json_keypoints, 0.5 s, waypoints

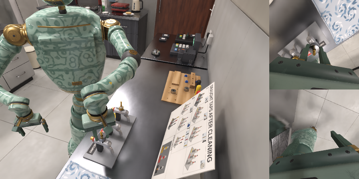R 327 -250 822, 0 0 -100, 0 -100 0, 110. L 590 118 1026, 0 0 -100, 10 -100 0, 32. Base. Camera 987 142 1561, -76 20 -61, 24 97 2
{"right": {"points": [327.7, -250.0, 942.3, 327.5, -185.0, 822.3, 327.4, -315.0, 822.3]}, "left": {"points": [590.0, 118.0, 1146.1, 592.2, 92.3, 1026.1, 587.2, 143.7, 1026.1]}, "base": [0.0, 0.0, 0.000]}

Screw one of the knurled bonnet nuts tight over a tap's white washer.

{"right": {"points": [327.3, -249.9, 942.4, 327.2, -184.9, 822.3, 327.1, -314.9, 822.4]}, "left": {"points": [589.4, 117.6, 1145.7, 569.7, 107.9, 1025.7, 608.7, 127.4, 1025.6]}}
